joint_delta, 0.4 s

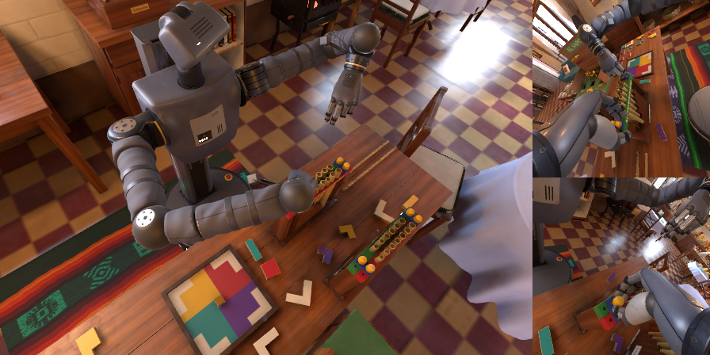R joints 101 18 -81 78 -51 83 125, 477 32 1027, 0 0 -100, -49 87 0, 12, tips 15 33 124, 24 60 125, 7 59 125, -10 43 56, -22 42 51. L joints 125 77 -83 112 127 -88 -14, 380 280 1121, 2 -2 -100, -49 87 -2, 25, tips 15 -27 124, 24 -67 125, 6 -67 126, -10 -40 66, -22 -38 59. Torso joints 569. Base. Camera 685 -312 1730, -36 40 -84, 65 75 8

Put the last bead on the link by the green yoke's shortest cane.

R494497501480507511489488t501510497i499495499m500495498r500500500l500500500 Lt500500500i500500501m500500500r500499499l500500500 B500500500
